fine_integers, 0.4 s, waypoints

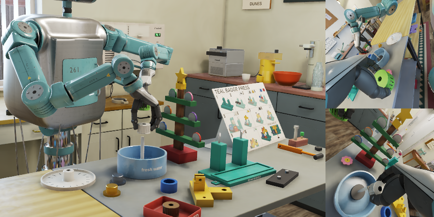R 514 -109 165, -3 -11 -99, 54 83 -10, 38, tips 15 18 124, 21 71 125, 4 71 126. L 340 136 193, 0 0 -100, -53 85 0, 50, tips 15 -14 124, 21 -78 125, 4 -78 125. Base. Camera 1276 -1241 488, -51 84 -19, 85 53 3
51382,-10932,16529,8855,30052,-1703,3784,1509,1806,12438,2076,7064,12526,434,7116,12563,33991,13642,19285,8652,-30200,-78,4958,1489,-1368,12445,2104,-7836,12531,396,-7816,12534,0,0,0

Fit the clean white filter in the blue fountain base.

50502,-9801,16250,9403,29995,-1675,2287,1608,2792,12343,2058,6556,12415,434,6709,12459,33995,13615,19298,8652,-30205,-78,3478,1601,-3046,12233,2123,-6777,12444,416,-7268,12427,-10,10,-2
